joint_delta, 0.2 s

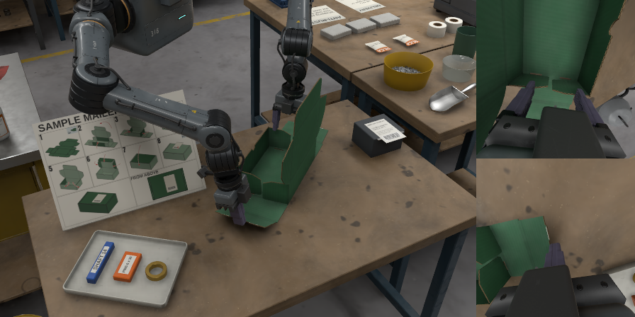R joints 87 52 -109 85 -59 -1 118, 556 -352 61, 16 7 -98, 10 -99 -6, 0. L joints 89 17 -105 87 -71 2 76, 493 47 88, -2 -7 -100, -100 -10 2, 79. Torso joints 421. Base. Camera 1081 -1152 1002, -43 66 -61, 85 53 -2

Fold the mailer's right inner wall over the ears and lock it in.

R496543511538556541503541 L492500494499507493498501 T502 B500500500
